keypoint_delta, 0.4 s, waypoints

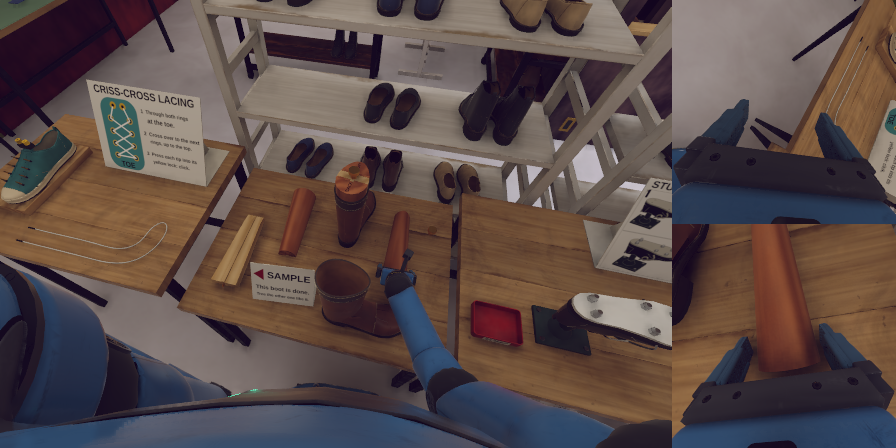R 200 950 443, 14 78 60, 97 0 -23, 94. L -614 684 192, -53 82 23, -14 -35 93, 94. Base. Head 8 56. Camera 968, 0 83 56, 100 0 0

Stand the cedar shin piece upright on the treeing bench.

R501503501515503494484502502 L500500502501500499501500499 B500500500
